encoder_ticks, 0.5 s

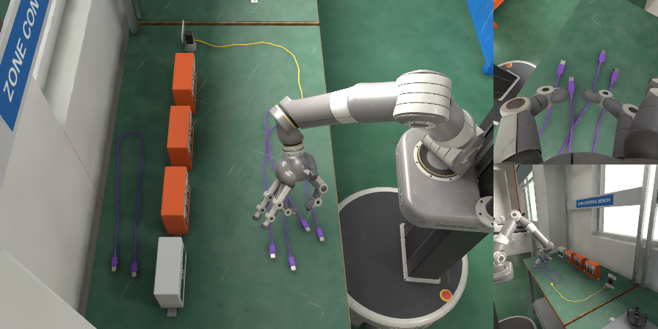R joints -42 33 -50 124 35 91 -103, 435 161 912, -22 60 -77, 88 46 11, 22, tips 0 -24 158, 30 125 157, 0 22 160, -30 125 157. Torso joints 704. Camera 547 765 2192, 4 -50 -87, -100 -8 1
1567,2418,1481,3455,2443,3078,874,22,0,-24,158,30,125,157,0,22,160,-30,125,157,704

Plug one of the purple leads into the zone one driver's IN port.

1584,2490,1517,3470,2524,3043,820,22,0,-23,158,30,125,157,0,22,160,-30,125,157,704
